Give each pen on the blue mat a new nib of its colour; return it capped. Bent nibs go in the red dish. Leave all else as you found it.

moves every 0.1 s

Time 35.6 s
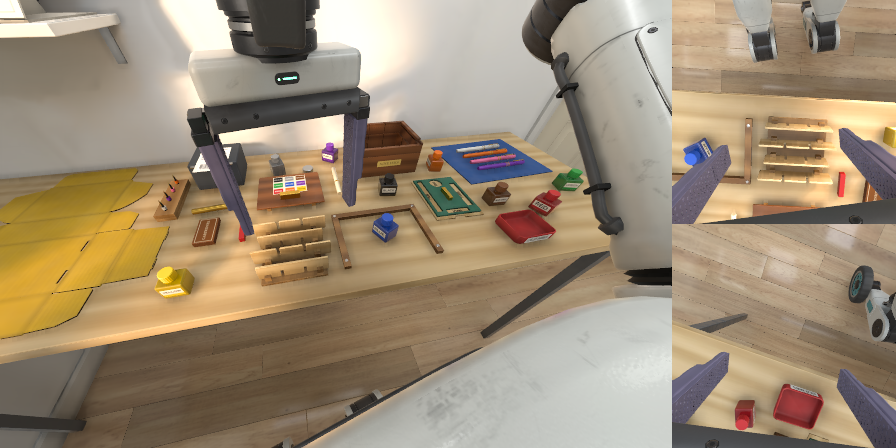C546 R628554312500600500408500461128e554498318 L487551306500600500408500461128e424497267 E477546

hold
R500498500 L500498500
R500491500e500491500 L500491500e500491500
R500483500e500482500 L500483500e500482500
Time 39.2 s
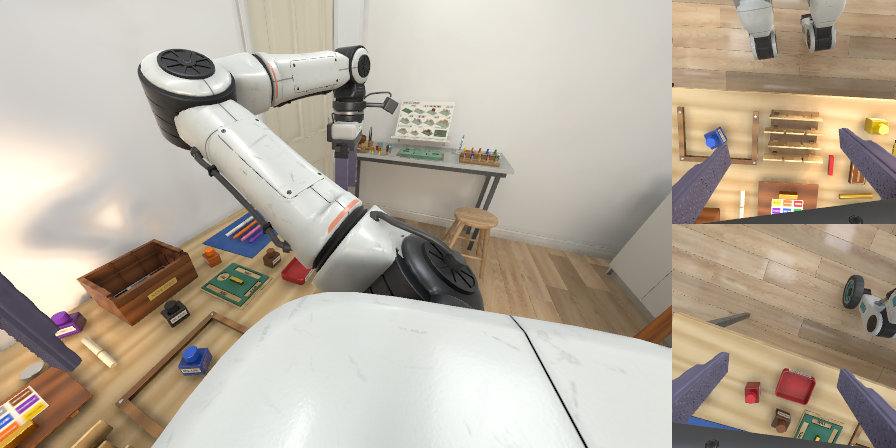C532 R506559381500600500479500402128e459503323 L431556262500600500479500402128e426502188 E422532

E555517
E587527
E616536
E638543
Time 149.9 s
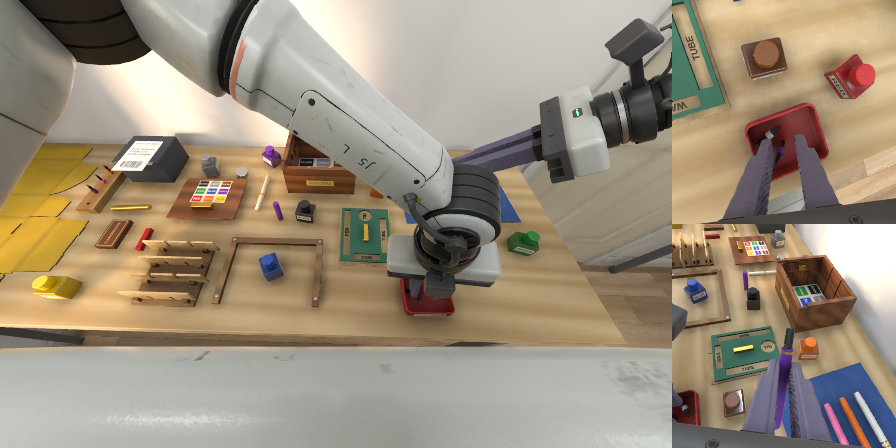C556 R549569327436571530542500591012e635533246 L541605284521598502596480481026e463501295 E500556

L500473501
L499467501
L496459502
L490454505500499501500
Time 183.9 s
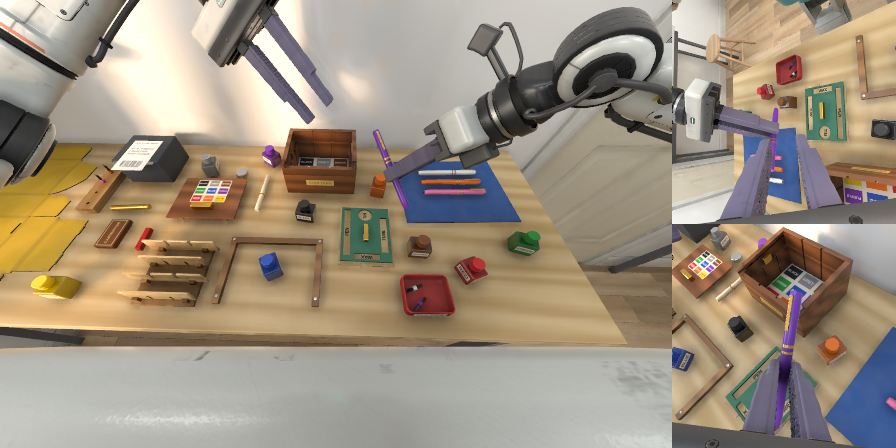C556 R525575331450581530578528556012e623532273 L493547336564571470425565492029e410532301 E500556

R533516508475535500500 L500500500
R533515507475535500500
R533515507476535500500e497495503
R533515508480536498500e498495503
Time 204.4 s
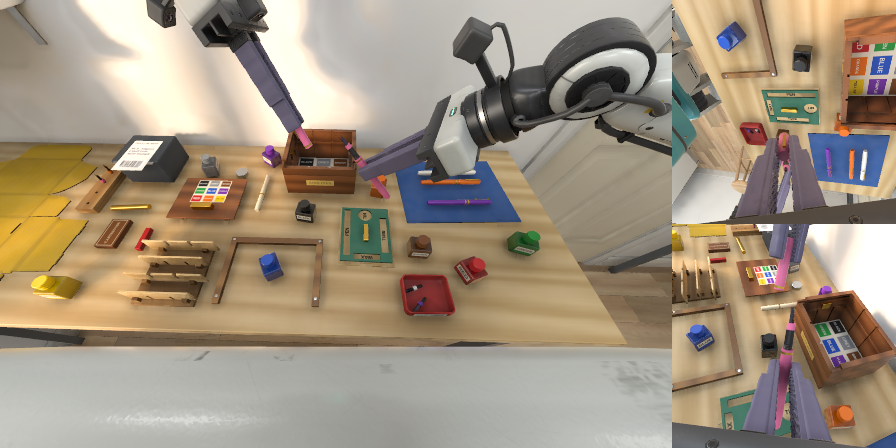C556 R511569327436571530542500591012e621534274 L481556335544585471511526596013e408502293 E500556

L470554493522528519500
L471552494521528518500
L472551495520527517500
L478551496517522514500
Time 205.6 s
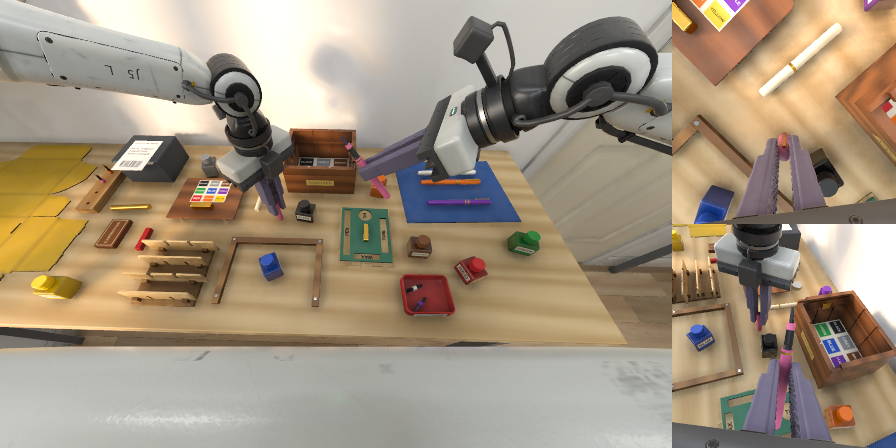C556 R511569327436571530542500591012e622533274 L464603332500600500559500581013e406506294 E500556

hold
L500500500500500500513
hold
hold
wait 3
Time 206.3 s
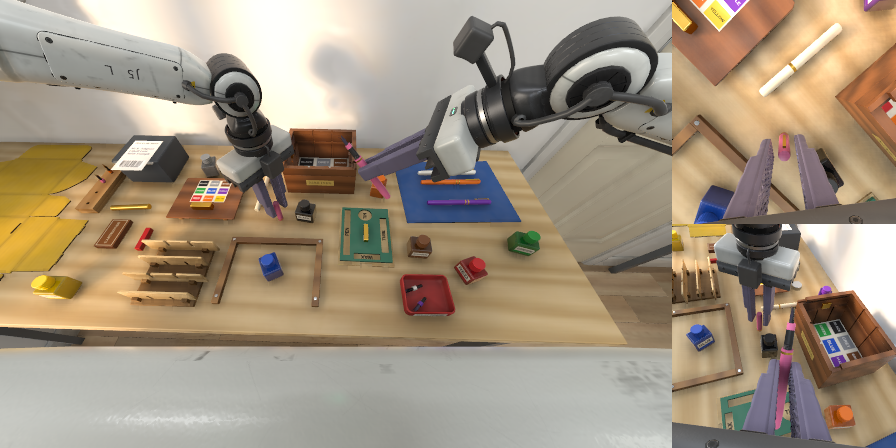C556 R511569327436571530543500591012e622533274 L464603332500600500559500581026e406506294 E500556

L500494500
L500485500
L500474500
L500465500e500482492
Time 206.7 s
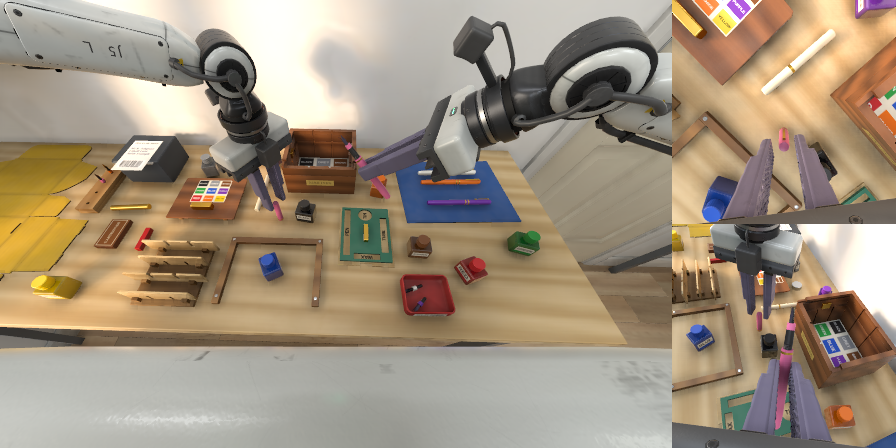C556 R511569327436571530542500591012e622533274 L464595332500600500559499581026e405504292 E500556

L501457500
L502450500499501499500
L509447501499505494500
L519449503498511486500
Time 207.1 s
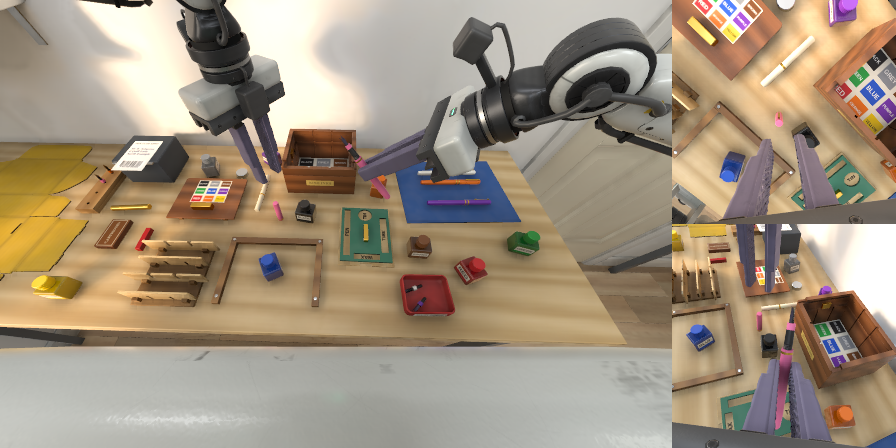C556 R511569327436571530542500591012e622534274 L467573332507600499563496577026e404496288 E500556

L529456504497516479500
L535463504497520474500
L538469504497522472500
L539472504497522471500
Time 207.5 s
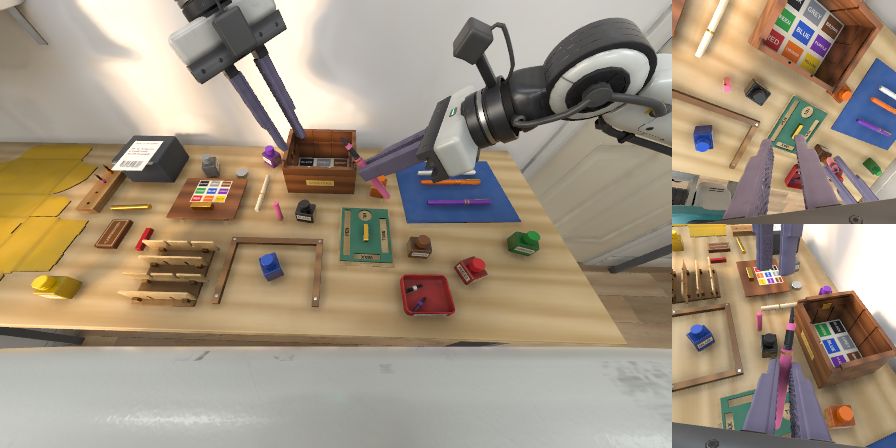C556 R512569327436571530543500590012e622534274 L482557334542590487577472556026e401502289 E500556

L540477502496522472500
L540484499497520474500
L536496496498514481500
L527510493499506491500
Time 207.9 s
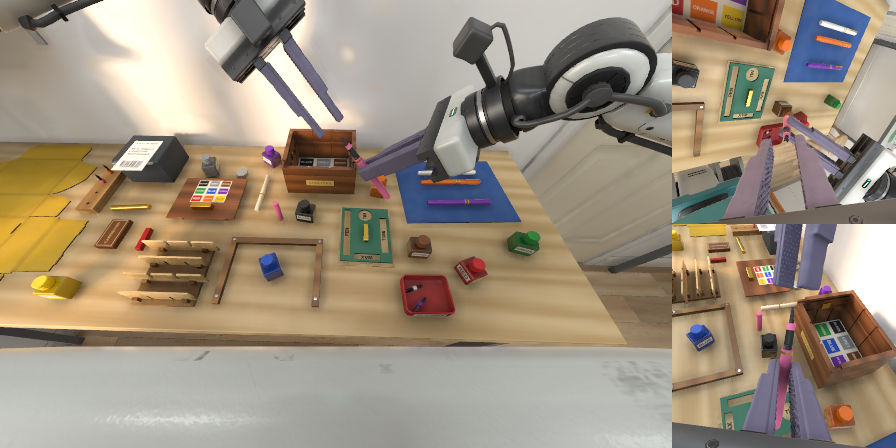C556 R512569327436571530543500591012e622533274 L497552333563572471577449539026e406513296 E500556

L520517492
L515518493
L510513495
L505506498500500500500
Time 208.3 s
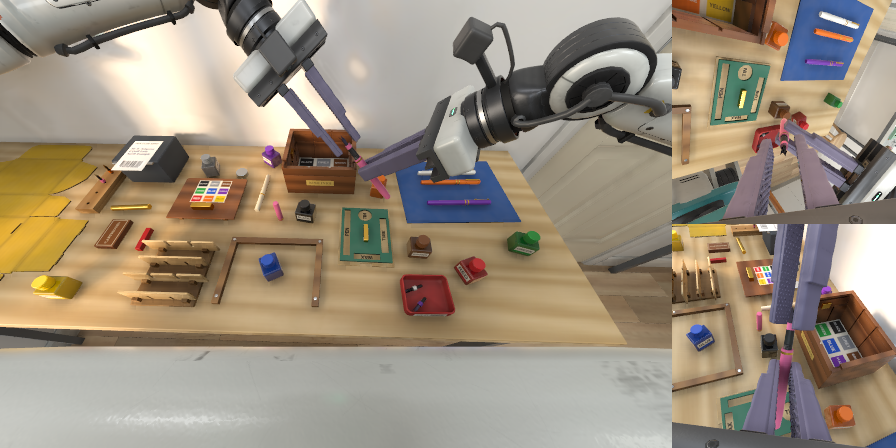C556 R511569327436571530542500591012e621534274 L504559330564571470576448538026e408517298 E500556

hold
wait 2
L500500500500500500474
hold
hold
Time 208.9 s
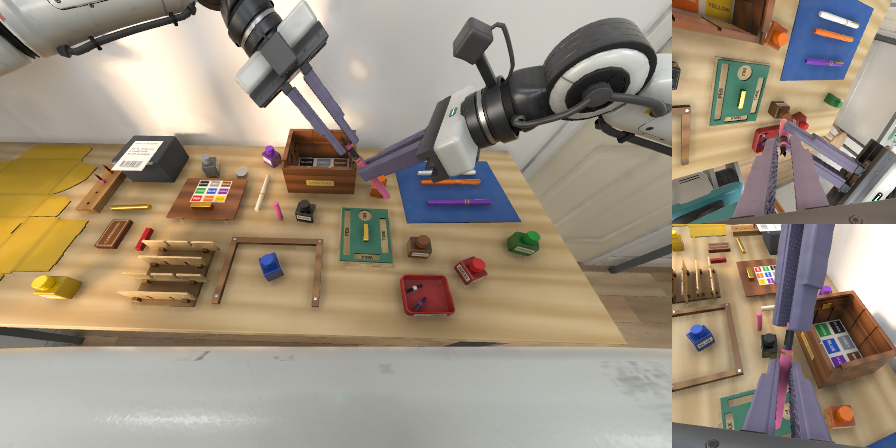C556 R511569327436571530542500591012e622534274 L504559330564571470576448538016e408517298 E500556

hold
hold
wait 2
Le500509502
Le499520503
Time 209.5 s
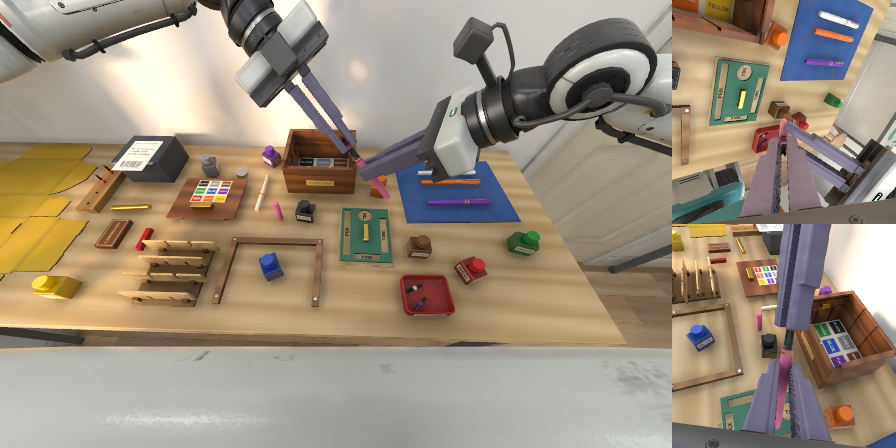C556 R512569327436570530543500590012e622534274 L504559330564571470576448538008e408518298 E500556

Le501523504
Le503524504
Le503524503
Le504523503
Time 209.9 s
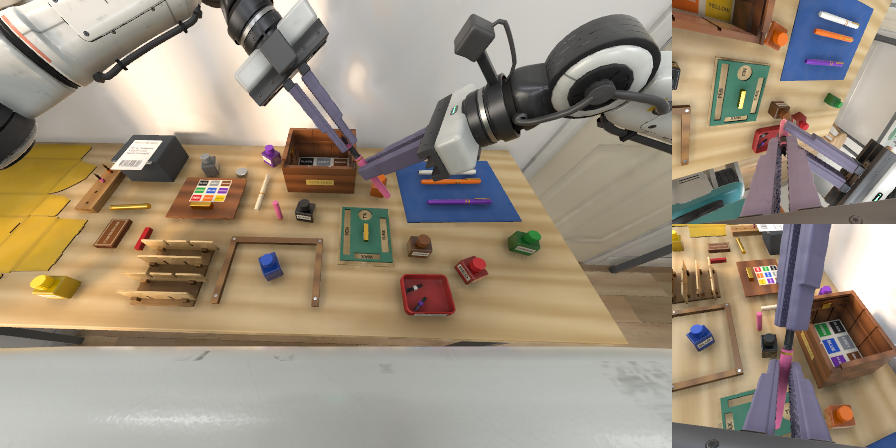C556 R511568327436571530543500591012e622534274 L504558330564571470576448538008e409528300 E500556

Re500498500 L498498500e505520502
L494494502e501509500
L488487505e499497500
L483480508
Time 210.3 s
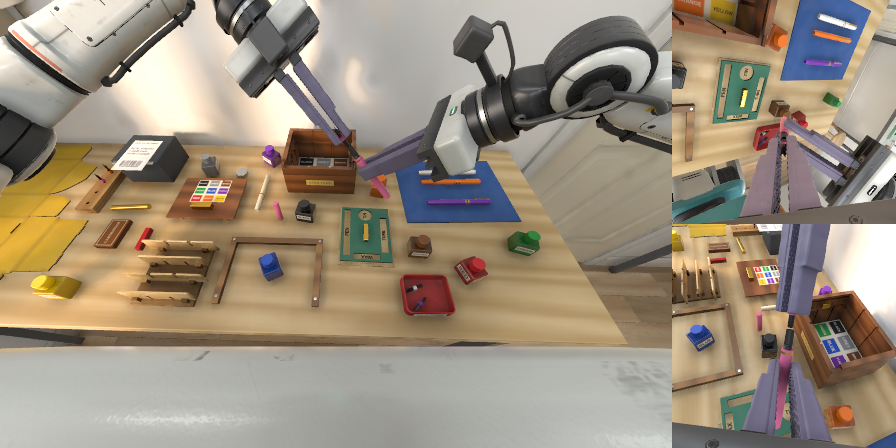C556 R511569327436571530542500591012e622533274 L502556331564571470576448538008e409532300 E500556

R502500500 L486482505501501501500
R509500500 L500492492506502503500
R519500500 L516504478511504505500
R531500500 L526513470513504506500
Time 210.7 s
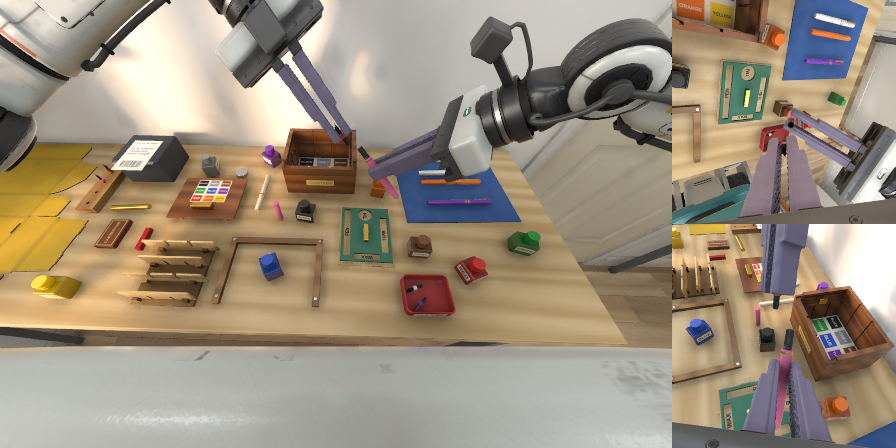C556 R517569327436570530542500591012e624533271 L503553327559577476580448529008e408529300 E500556

R539500500 L531517468513504506500
R543500500 L532518466512505506500
R541500500 L532519466512505506500
R532500500 L533519467513504506500
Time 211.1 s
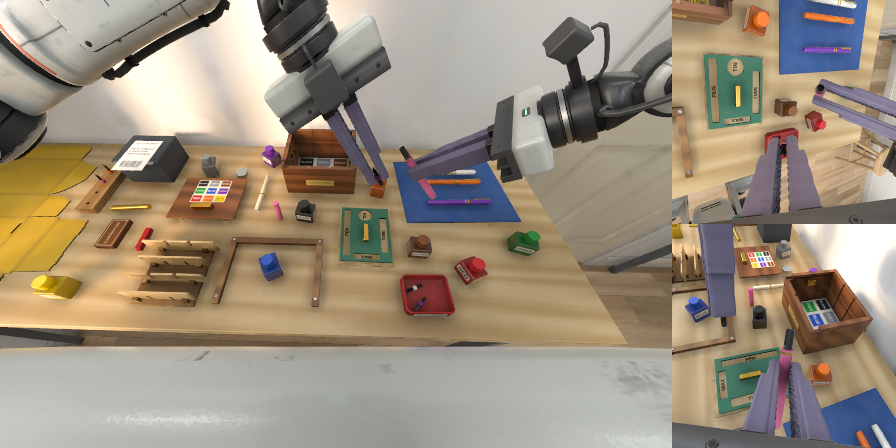C556 R533569327436570530542500591012e631534257 L515560314551585487586451516008e413526301 E500556

R522500500 L533518467513504506500
R511500500 L532518467513505506500
L532518467512505506500
L531519468512504506500
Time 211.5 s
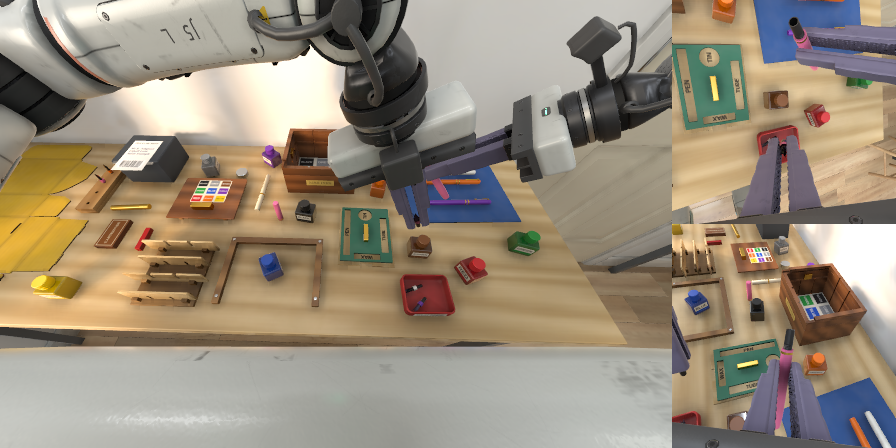C556 R539569327436571530542500591012e633534252 L531569298540591503591460499008e427520304 E500556

L531521469512504505500
L529526471512504505500
L525532475510504505500
L517541483507503503500
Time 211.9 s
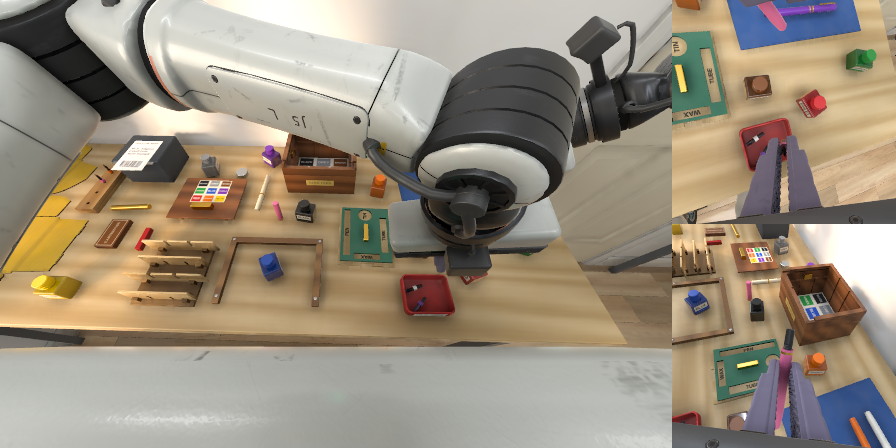C556 R539569327436571530542500591012e633534253 L542580287534593515594467489008e448515304 E500556

L510546490504501501500
L504546495
L501542499
L499533501
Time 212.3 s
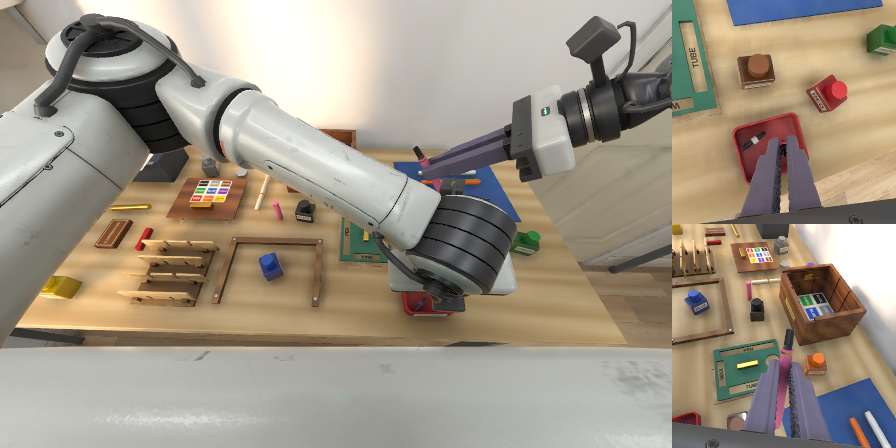C556 R539569327436571530542500591012e633534253 L545600284533593518594469487008e455524304 E500556

L499523500
L500512499
hold
hold
L499500501500500500518
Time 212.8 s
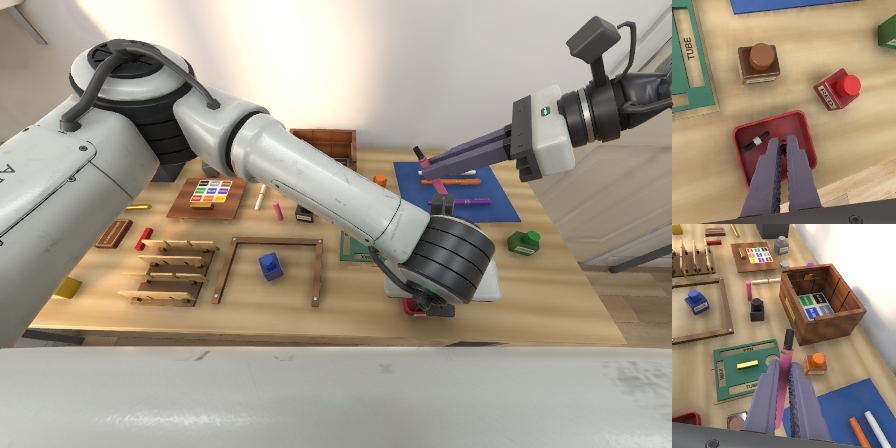C556 R539569327436571530542500591012e633534253 L545606284533593518594469487008e456528304 E500556

hold
L500500500
hold
hold
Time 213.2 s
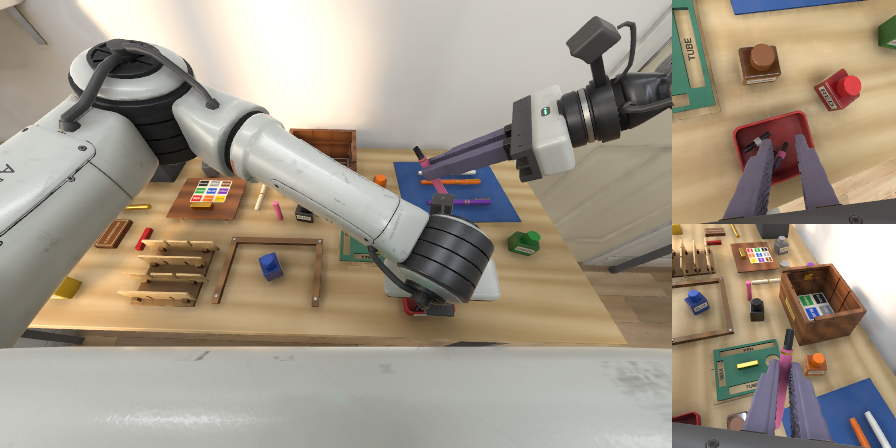C556 R539569327436571530542500591012e633534253 L544606284533593518594469487026e456528304 E500556

L500494500
L500485500
L500475500
L500467500
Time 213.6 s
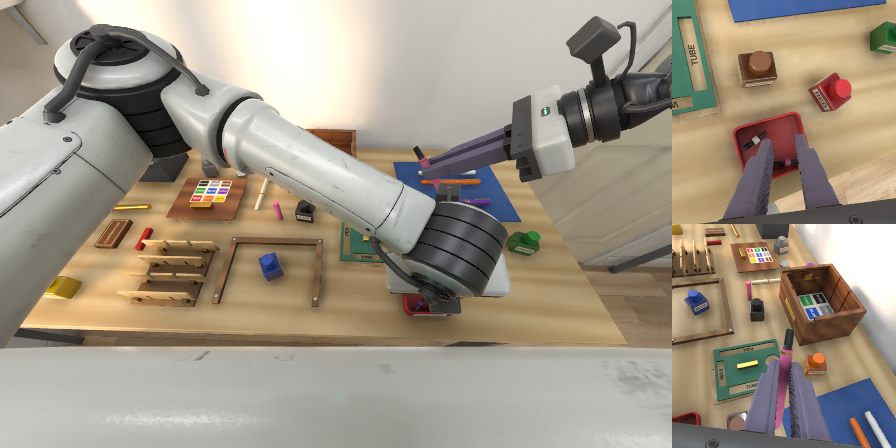C556 R539569327436571530542500591012e633534253 L544600284534593518594468487026e455525304 E500556

L497460502e494477498
L493453504500500501500e490472497
L481458510501498502500
L466470518501497502500
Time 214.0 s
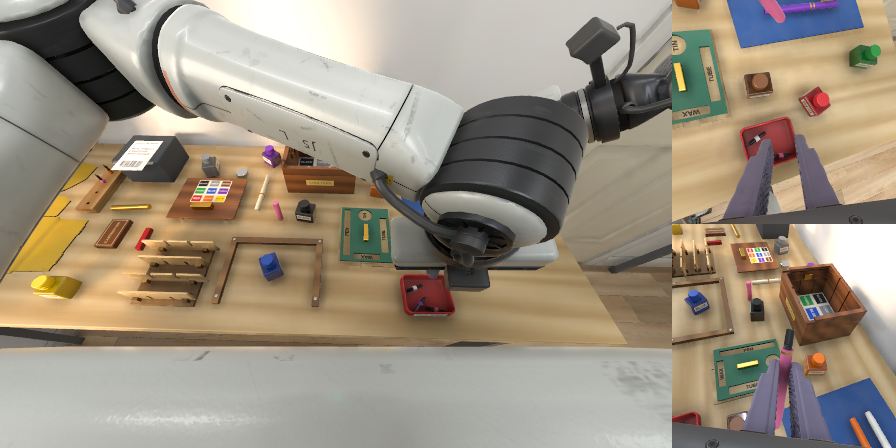C556 R539569327436571530542500591012e633534253 L540581286532593519595470488026e450514303 E500556

L455483524501496503500
L451492526501495504500
L451498526502495504500
L450500527502495504500
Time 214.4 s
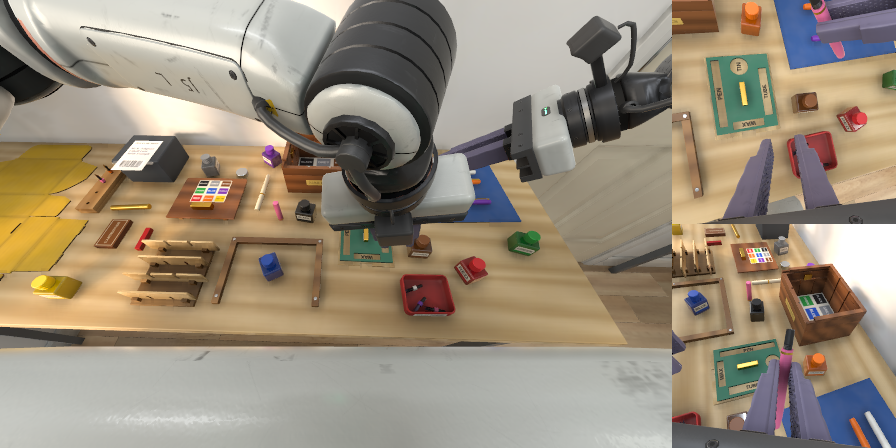C556 R539569327436570530542500591012e633534252 L520576297527594523596474493026e430512303 E500556

L450501527501495504500
L450501526501495504500
L450500526502495504500
L449500525502495504500
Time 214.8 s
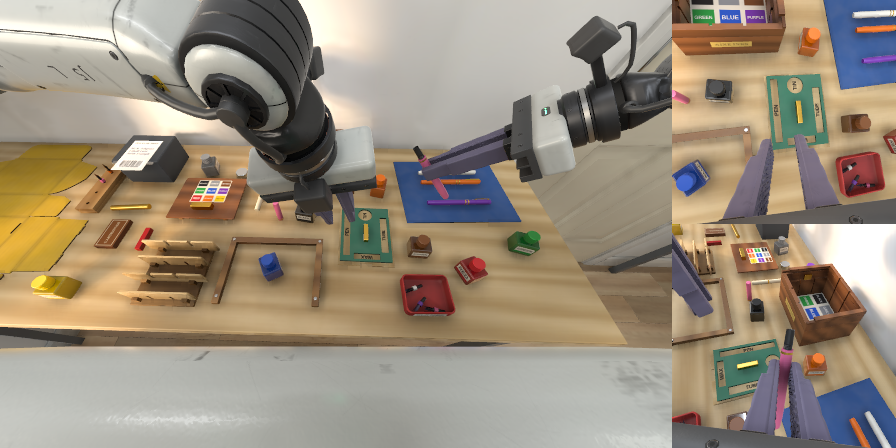C556 R539569327436570530542500591012e633534252 L498576309520594527598479500026e409514298 E500556

L449500524502495504500e459501480
L449500523502495504500
L449500522503495503500
L448500522503495503500
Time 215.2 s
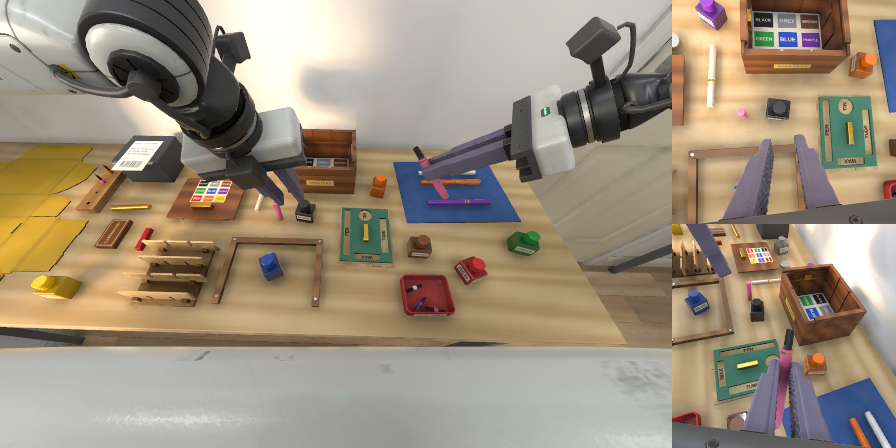C556 R539569327436570530542500591012e633534252 L475577319514594531598483507026e392516288 E500556

L448500523502494504500
L448500523502494504500
L448500522502495504500e474505473
L448500521503495504500e478504474
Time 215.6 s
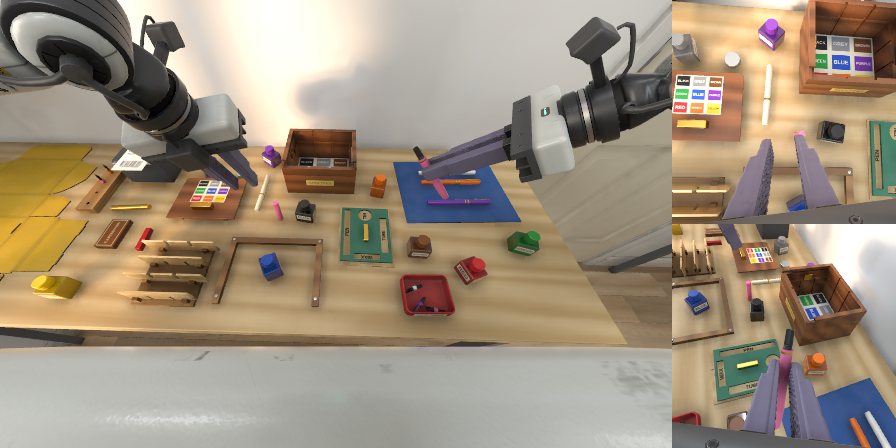C556 R539569327436571530542500591012e633534252 L453577329507594534598488514026e379519276 E500556

L448499521503495504500e480507475
L447499520503495503500e483507475
L447499519503494503500e484506475
L447499518503494503500
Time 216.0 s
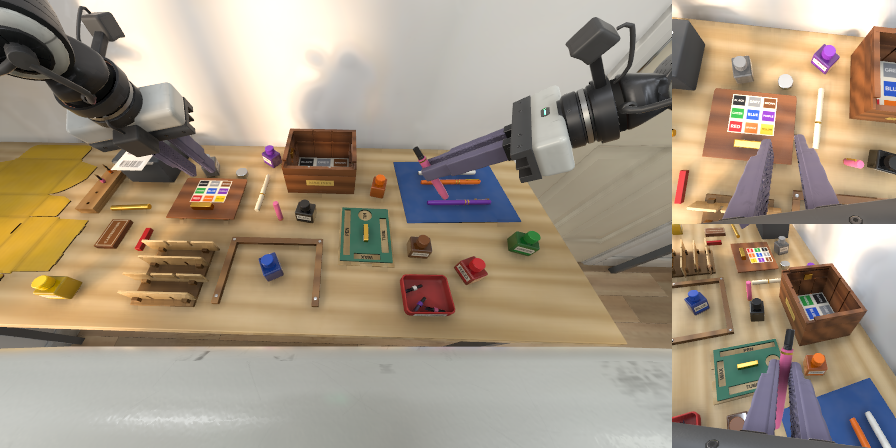C556 R539569327436571530542500591012e633534252 L432576336501592538598491520026e371522265 E500556

L446500518503495504500
L446500517503495504500
L446499517503495503500
L447499517503495503500
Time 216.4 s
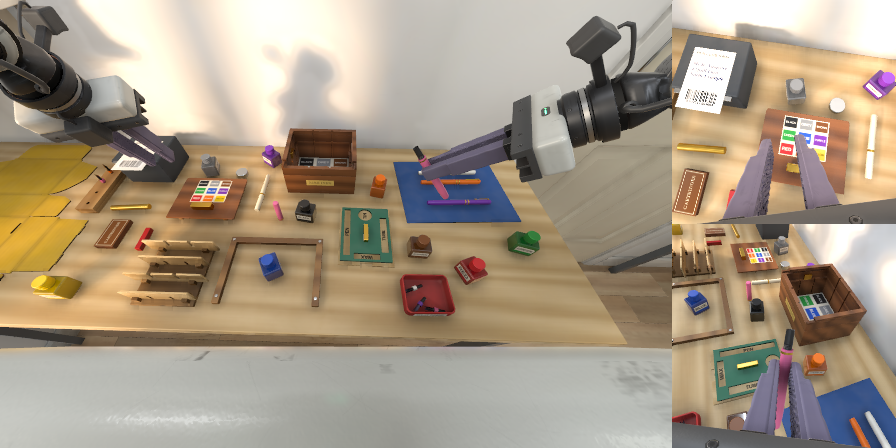C556 R539569327436571530542500591012e633534253 L406576345493590542596495528026e366525257 E500556

L446499517504494503500
L446499515504494503500
L445499514504495504500e496502488
L445499513504495504500e497500491
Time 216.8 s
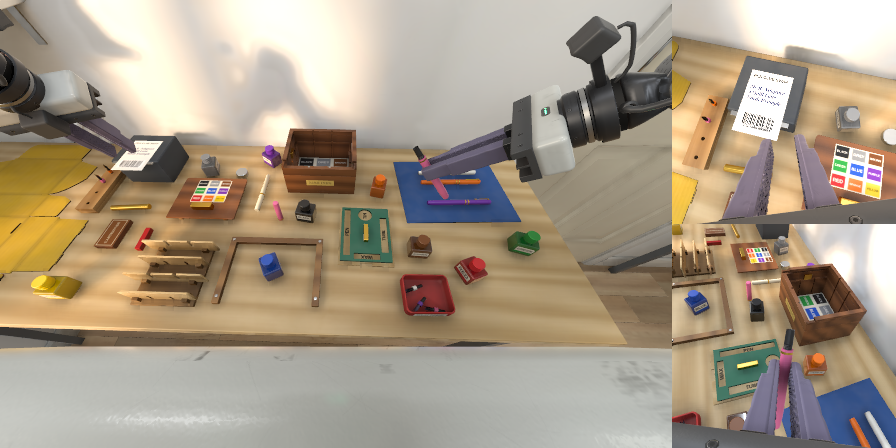C556 R539569327436571530542500591012e633534253 L382576352485588546594497535026e365527252 E500556

L445499513504495503500e498500493
L445500512504495503500
L446501512504495503500
L446503513504495503500
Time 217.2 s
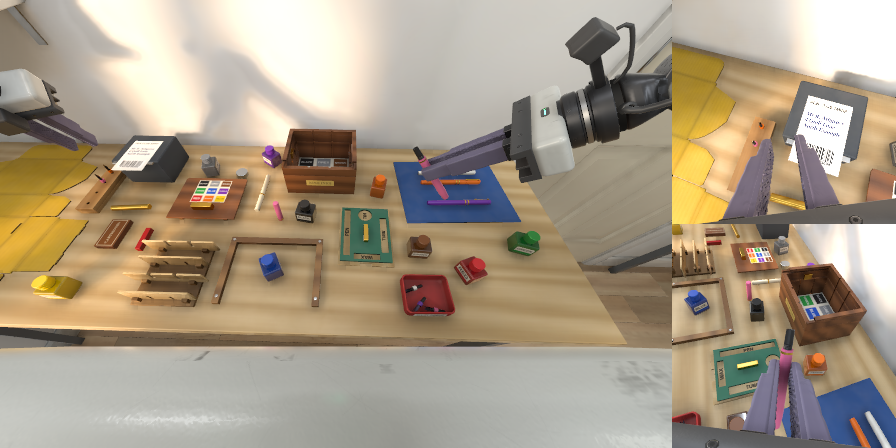C556 R539569327436571530542500591012e633534253 L358576357478584549591499542026e364528250 E500556

L455514511503495503500
L468530508502496502500
L482537504
L494532502
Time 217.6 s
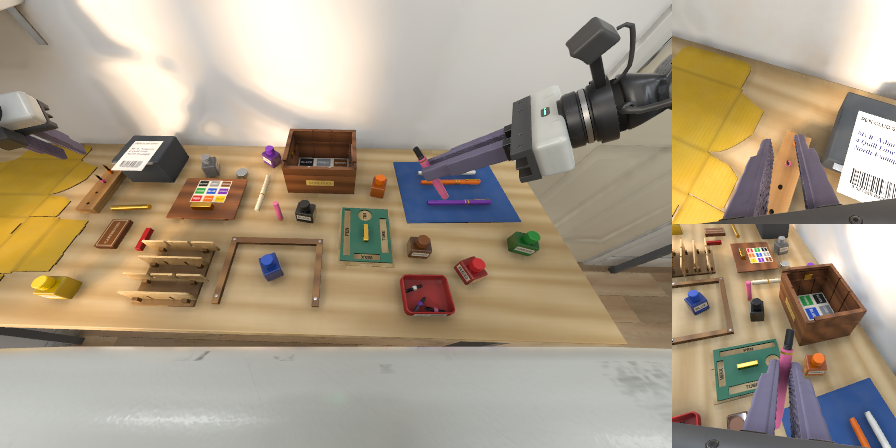C556 R539569327436571530542500591012e633534252 L343587360474583550588500547026e364530252 E500556

L500520500501500501500
L501509500
hold
hold
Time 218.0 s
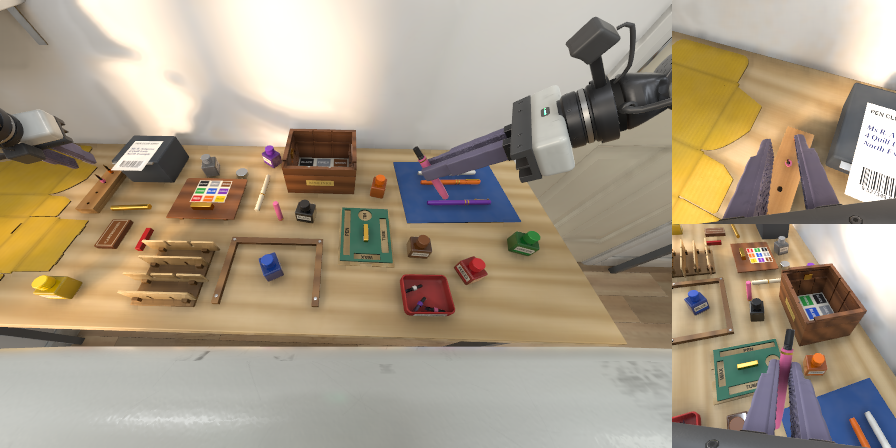C556 R539569327436571530542500591012e633534252 L343592361473582551588500547026e364532252 E500556

L501501500
L501508499
L501516498
L501520499
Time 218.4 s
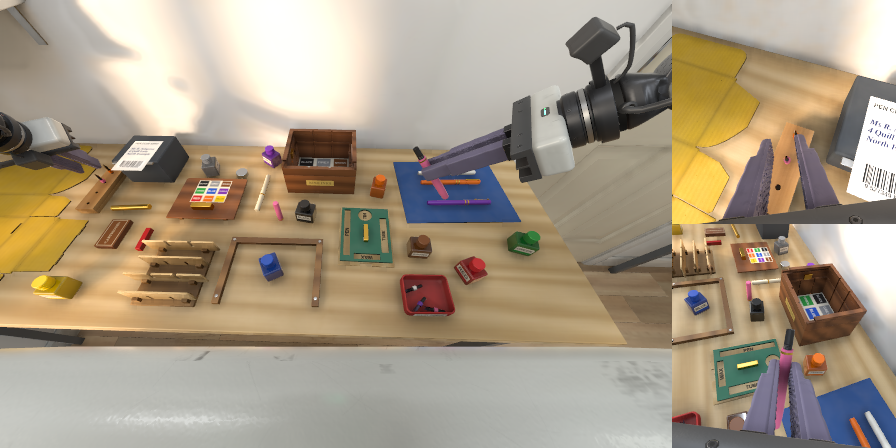C556 R539569327436571530542500591012e633534253 L343597360473582551588500547026e364532252 E500556

L500520499
L500519500
L500516500
L500510500
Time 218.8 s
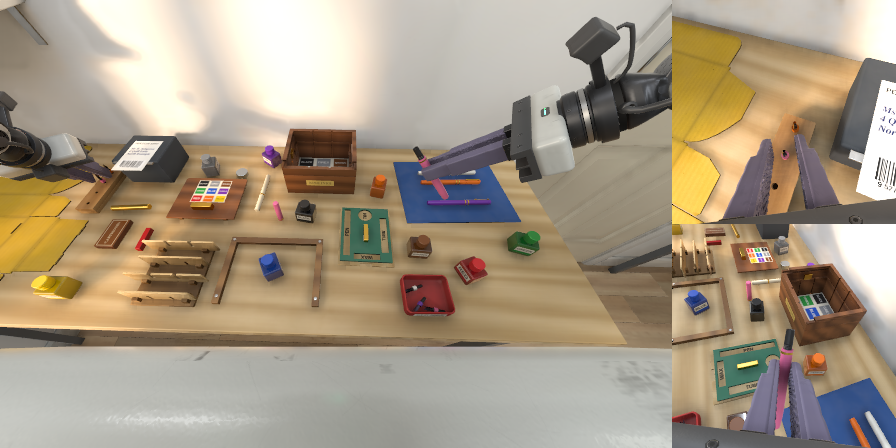C556 R539569327436571530542500591012e633534252 L343604360473582551588500547026e365534252 E500556

L500503500
hold
hold
L500500500500500499474
hold
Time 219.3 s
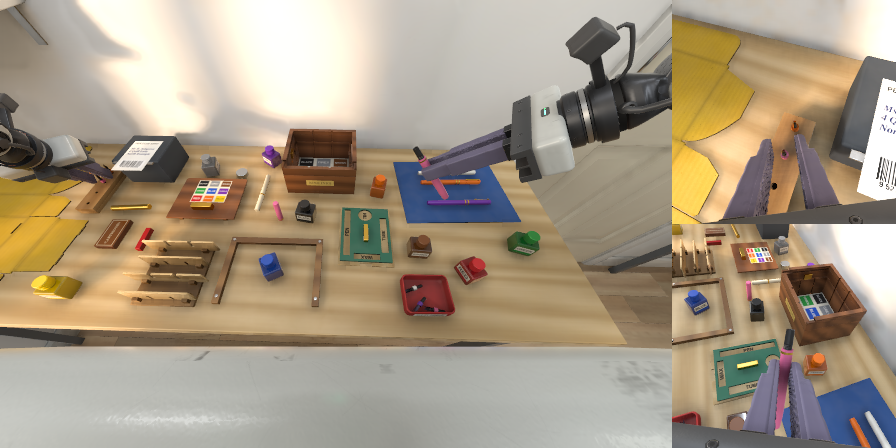C556 R539569327436571530542500591012e633534253 L343605360474582551588499547026e365534252 E500556

L500500500500500500500
hold
hold
hold
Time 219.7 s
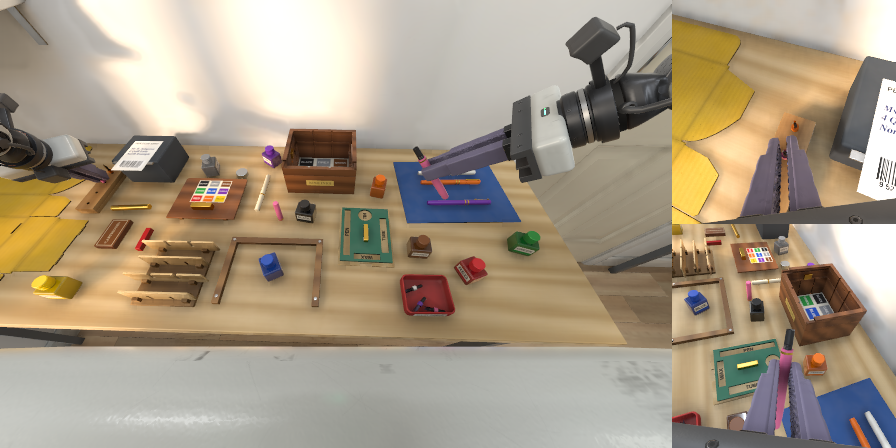C556 R539569327436571530542500591012e633534253 L343605360473582551588500547008e365534252 E500556

hold
hold
R495500500 L500495500
R487500500 L500487500
R476500500 L500477500
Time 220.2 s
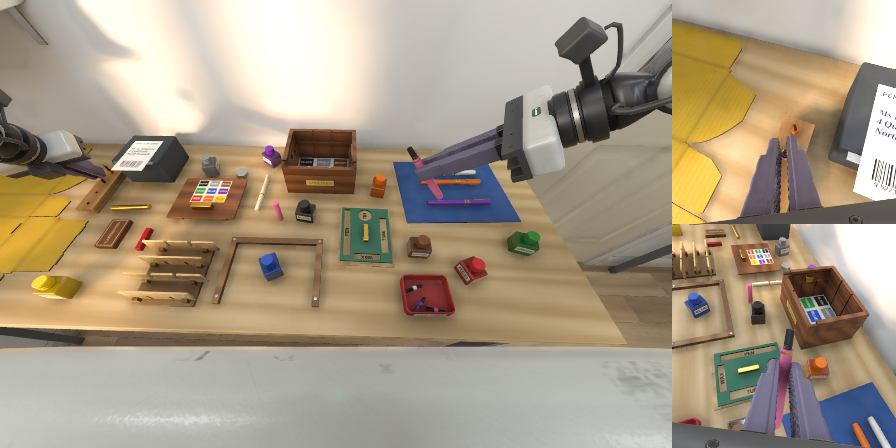C556 R535569327436571530543500591012e632534254 L343601360473582551588500547008e364534252 E500556

R465500500 L500467500
R459500500 L503458500
R457500500 L509452499500501499500e500488496
R462500499 L521454497500504496500
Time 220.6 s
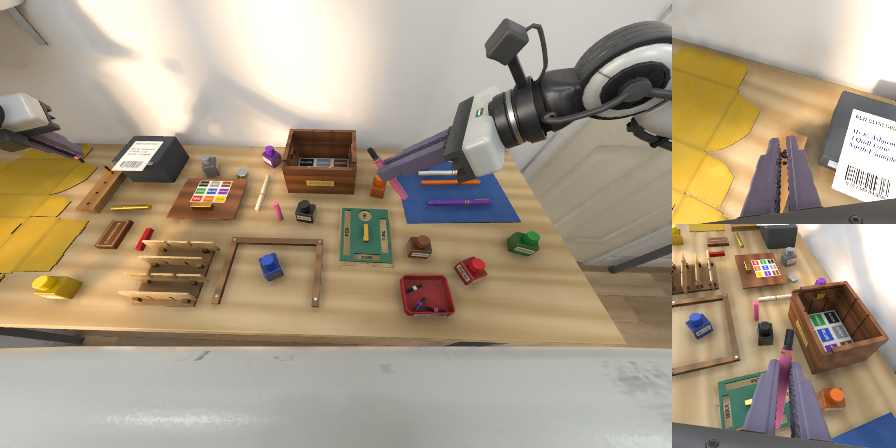C556 R517569327436571530542500591012e626535268 L346582360475582552589498545008e364531250 E500556

R472500499 L537463495500506494500
R483500500 L549474494500508493500
L556482494500509491500
R499500500 L558487493500510490500
